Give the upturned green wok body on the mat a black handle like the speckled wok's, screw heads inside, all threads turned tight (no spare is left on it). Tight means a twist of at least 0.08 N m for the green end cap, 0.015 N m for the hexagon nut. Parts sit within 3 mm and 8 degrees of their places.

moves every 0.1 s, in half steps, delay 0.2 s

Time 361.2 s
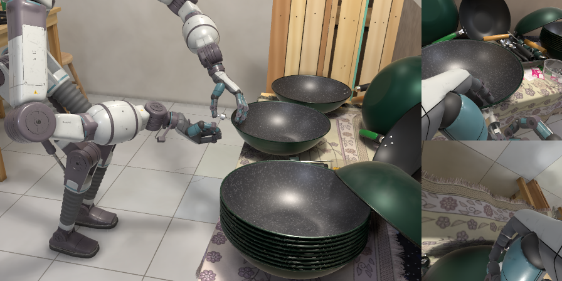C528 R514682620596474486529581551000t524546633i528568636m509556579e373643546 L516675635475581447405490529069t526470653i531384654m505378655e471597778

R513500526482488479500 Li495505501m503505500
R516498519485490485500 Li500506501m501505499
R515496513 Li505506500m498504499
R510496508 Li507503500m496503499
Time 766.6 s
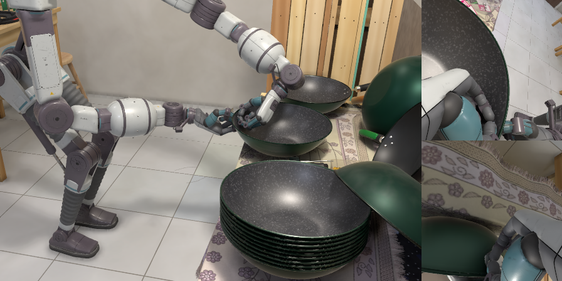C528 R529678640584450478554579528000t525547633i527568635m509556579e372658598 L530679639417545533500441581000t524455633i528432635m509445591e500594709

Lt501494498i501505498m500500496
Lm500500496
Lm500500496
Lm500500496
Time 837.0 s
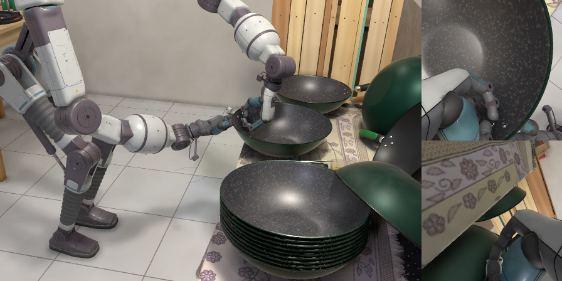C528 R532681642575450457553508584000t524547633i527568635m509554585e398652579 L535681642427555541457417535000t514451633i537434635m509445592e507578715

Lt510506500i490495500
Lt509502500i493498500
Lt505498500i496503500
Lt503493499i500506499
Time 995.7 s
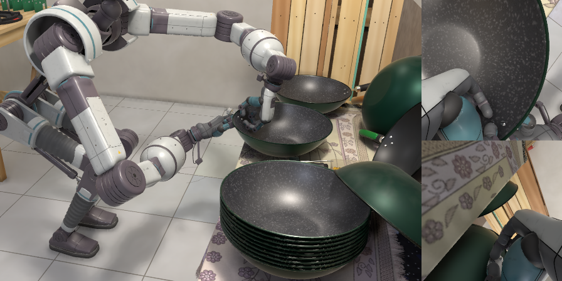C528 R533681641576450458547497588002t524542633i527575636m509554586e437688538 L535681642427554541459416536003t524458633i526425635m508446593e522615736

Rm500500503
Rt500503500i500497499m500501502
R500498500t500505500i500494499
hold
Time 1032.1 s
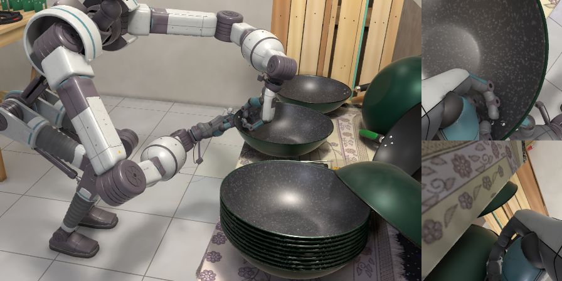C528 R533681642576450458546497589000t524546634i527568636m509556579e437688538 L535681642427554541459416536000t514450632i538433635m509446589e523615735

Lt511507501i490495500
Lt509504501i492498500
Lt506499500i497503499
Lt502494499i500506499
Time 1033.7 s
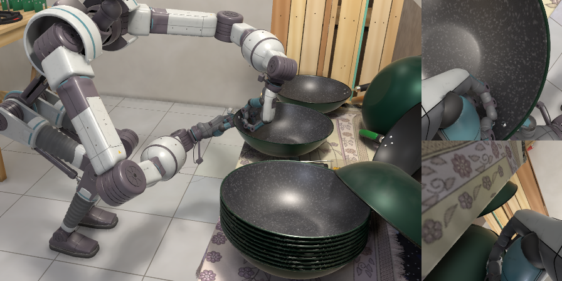C528 R533681642576450458546497589000t524546634i527568636m509556579e437688538 L535681642427554541459416536000t520445631i534435636m509446589e523615735

Lt494507502
Lt499509502i500495500
Lt506509501i495494500
Lt510509501i490494500
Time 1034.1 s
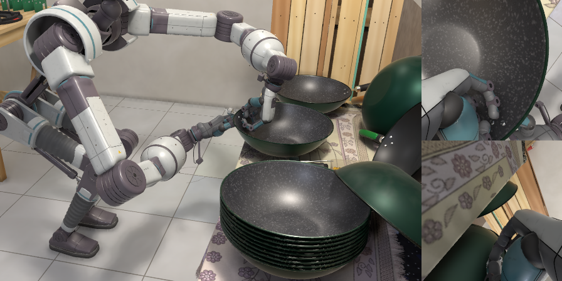C528 R533681642576450458546497589000t524546634i527568636m509556579e437688538 L535681642427554541459416536000t514450632i537432635m509446589e523615735

Lt510506501
Lt507501500i495501499
Lt503495499i499505499
Lt501491499i500508499
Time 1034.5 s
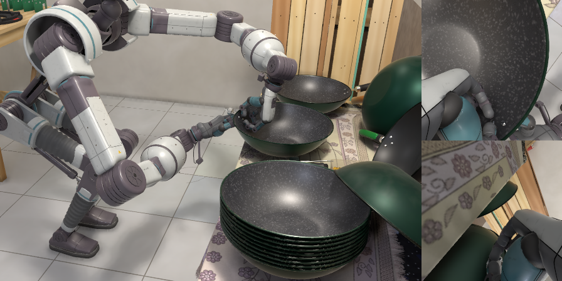C528 R533681642576450458546497589000t524546634i527568636m509556579e437688538 L535681642427554541459416536000t526457632i527428635m509446589e523615735

Lt499493499i501507499
hold
Lt498498500i501505498
Lt498498500i502505498
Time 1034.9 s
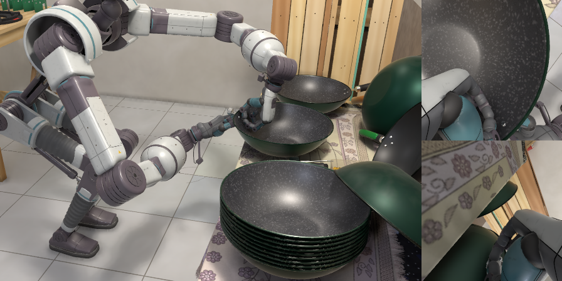C528 R533681642576450458546497589000t524546634i527568636m509556579e437688538 L536681642427554541459416536000t525450631i528431635m509446589e523615735

Lt497497500i503506498
Lt496497499i503506498
Lt496496499i503507497
Li502507497
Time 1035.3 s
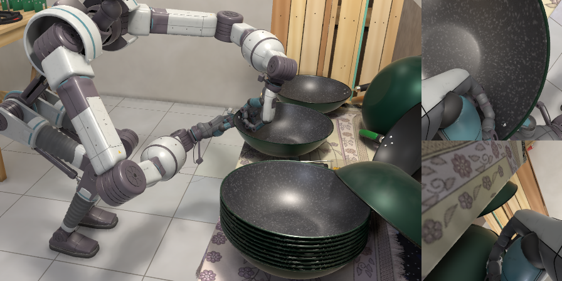C528 R533681642576450458546497589000t524546634i527568636m509556579e437688538 L536681642427554541459416536000t522447631i531432636m509446589e523615735

Lt498497500i501507498
Lt499499501i500506498
Lt497502501i501503498
Lt494506502i503499499
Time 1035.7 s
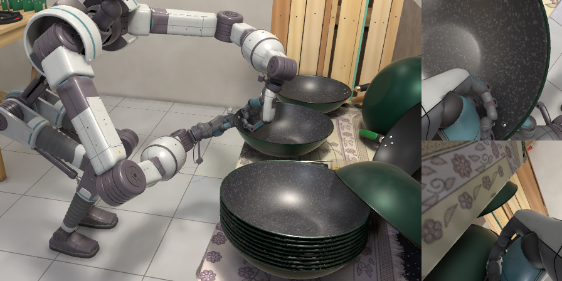C528 R533681642576450458546497589000t524546634i527568636m509556579e437688538 L536682642427554541459416536000t519445631i534434636m509446589e523615735

Lt493507502i503497499
Lt497509502i501496500
Lt503508501i497494500
Lt508509501i493494500
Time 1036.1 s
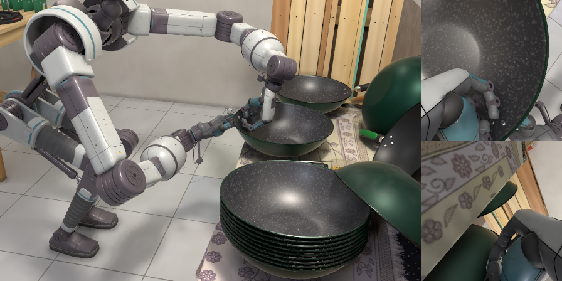C528 R533681642576450459546497589000t524546634i527568636m509556579e437688538 L535681642427554541459416536000t514449632i537432635m509446589e523615735

Lt509507501i492495500
Lt499499500i501501500m500500501
Lt501501501i499499500m500499503
Lt502502501i496498500m500499504
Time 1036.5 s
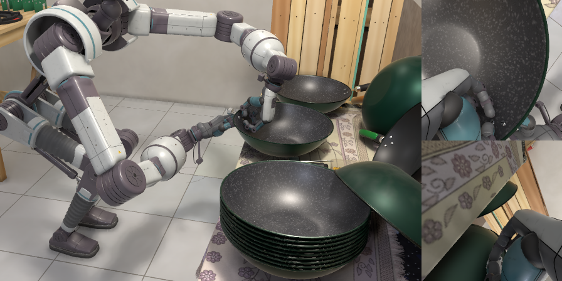C528 R533681642576450458546497589000t524546634i527568636m509556579e437688538 L535681642427554541459416536000t521456632i530427635m509447589e523615735

hold
Rt501505497i501496497 Lt503503501i495497501
Rt500502499i500499499
Rt500499500i500501500 Li498498501
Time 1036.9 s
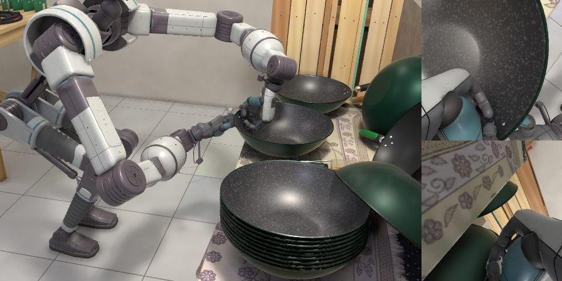C528 R533681642576450458546497589000t524546634i527568636m509556579e437688538 L535681642427554541459416536002t523458633i527426634m509446593e523615735

Li498498501
Rt500498500i500501500
Rt500498500i500502500 Li498498502
Rt500496500i499505500m500499506
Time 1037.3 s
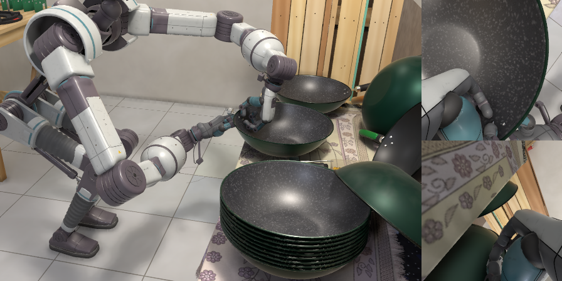C528 R533681641576450458546497589000t524545634i527569636m509556579e437688538 L535681642427554541459416536003t524459633i527425635m509446593e523615735

Ri499506500m500498509
Rm500498509
Ri500502500m500500507
Rt500500499m500501505
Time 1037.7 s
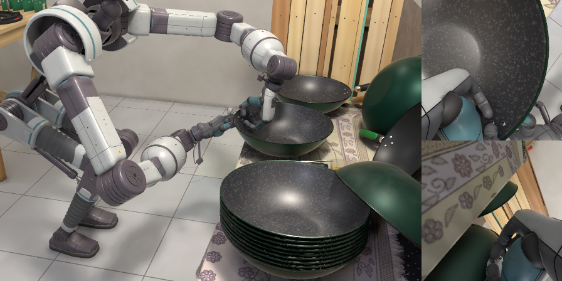C528 R533681641576449458546497589002t524542634i527575636m509554587e437688538 L535681642427554541459417536003t524459633i526425636m509446593e523615736

Rm500501504
hold
R502500500
R502502500500500502500 Li498499500
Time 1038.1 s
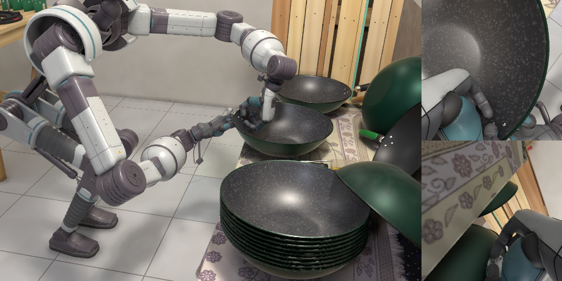C528 R533681641576449458546497589003t524542633i527575636m509555592e437688538 L535681642427554541459417536003t524459633i526425636m509446593e523615736

hold
R502500498
hold
hold
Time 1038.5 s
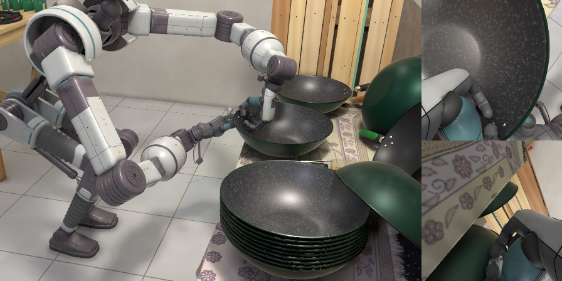C528 R534681641576450458546497589003t524542633i527575636m509555593e437688537 L535681642427554541459416536003t524459633i526425636m509446593e523615736

hold
R500498500i500499500 Li498500500
Rt500504500i500496500
Rt500505500i500495500
Ri500495500
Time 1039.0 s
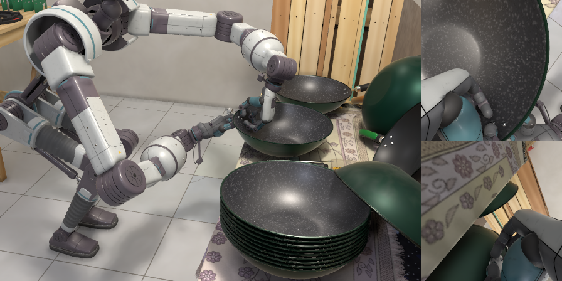C528 R533681641576450458546497589003t524542633i527575635m509555593e437688537 L535681642427554541459416536003t524459633i526425636m509446593e523615736

Rt500503500i501495500
R500500500t500503500i501495500
Rt500500499i500499499
Rt500502498i500498498m500500498 Li499500500
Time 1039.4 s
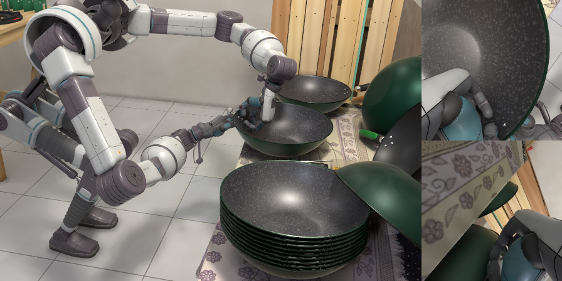C528 R533681641576450458546497589000t524546634i527569636m509555593e437688537 L535681642427554541459416536003t524459633i526425636m509446593e523615735

Rt501503497i501497497m500499496
Rt501505498i501495498
Rm500500496
Rt501506498i501494498m500500496
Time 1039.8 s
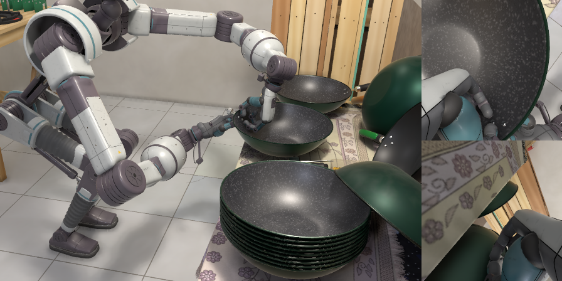C528 R533681641576450458546497589000t524546633i528569635m509554590e437688537 L535681642427554541459416536003t524459633i526425636m509446593e523615735

Ri501494497m500500496 Lt500499500i499501500
Rm500500496 Lt500495500i500505500
Rm500500496 Li501505500
Lt500495500i501505500
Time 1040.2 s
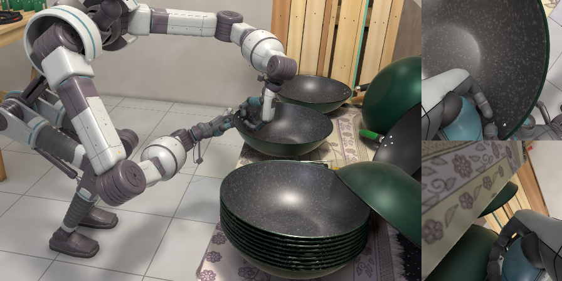C528 R533681641576450458546497589000t524546633i528569636m509554585e437688537 L535681642427554541459416536001t524458633i527426636m509446593e523615735

Rm500500496 Lt500496500i501505500
Lt500497500i500505500
Lt500501499i500501499
Rm500502499 Lt500498498i500502498m500500499
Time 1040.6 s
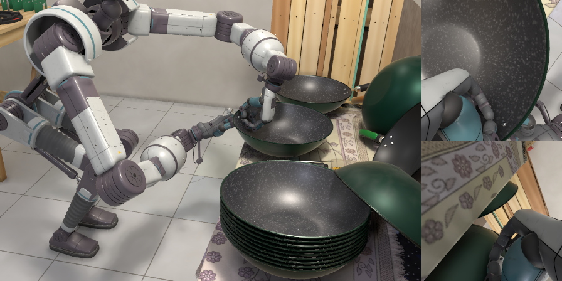C528 R533681641576450458546497589000t524546633i528569636m509554581e437688537 L535681642427554541459416536000t524453634i527431636m509446593e523615735

Lt501496497i501504497m500501496
hold
Lt501495498i501505497m500500496
Lm500500496
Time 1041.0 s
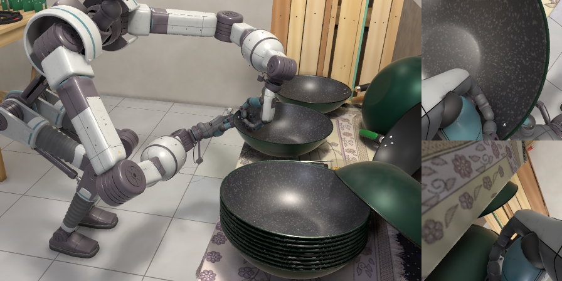C528 R533681641576450458546497589000t524546633i528569636m509556579e437688537 L535681642427554541459416536000t524453633i527431636m509446590e523615735

Ri501495497 Lm500500496
Lm500500496
Lm500500496
hold
